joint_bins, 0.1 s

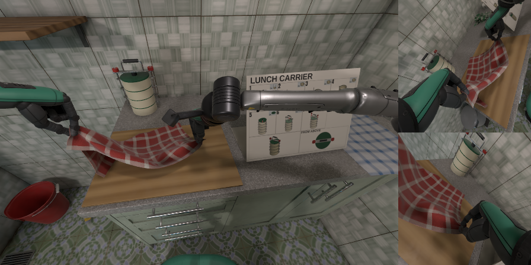R joints 98 37 -94 121 -122 71 -111, 433 5 1031, 0 0 -100, 93 38 0, 0, tips 15 40 123, 17 54 124, 7 45 63, -10 43 56, -22 42 51. L joints 41 121 -28 132 122 -46 -8, 360 303 1128, -1 -2 -100, -87 49 0, 0, tips 8 -46 121, 18 -50 124, 7 -46 62, -11 -43 55, -22 -42 51. Torso joints 304. Base. Head 0 40. Camera 114 0 1364, 72 0 -69, 0 -100 0

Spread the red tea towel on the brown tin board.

132 130 132 130 133 133 128 0 128 128 128 128 128 128 128 128 128 128 128 128 128 128 128 130 128 130 127 131 124 127 0 128 128 128 128 128 128 128 128 128 128 128 128 128 128 128 128 128 128 128 128 128
